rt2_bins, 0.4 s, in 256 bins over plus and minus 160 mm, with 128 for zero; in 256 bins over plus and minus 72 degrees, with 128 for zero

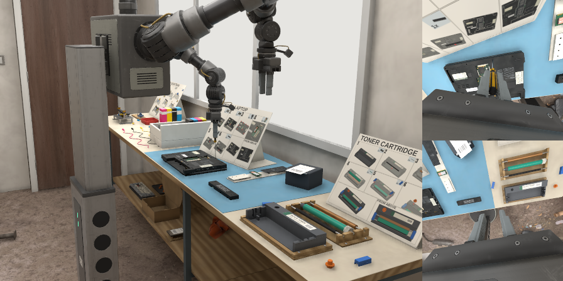R 449 -291 1242, 0 0 -100, 0 -100 0, 30. L 560 272 954, 0 0 -100, -44 -90 0, 14. Base. Camera -498 -1609 1457, 47 85 -24, 88 -48 0

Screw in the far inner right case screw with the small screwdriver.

0 128 128 128 128 128 128 186 129 130 128 128 127 41 255 128 128 128
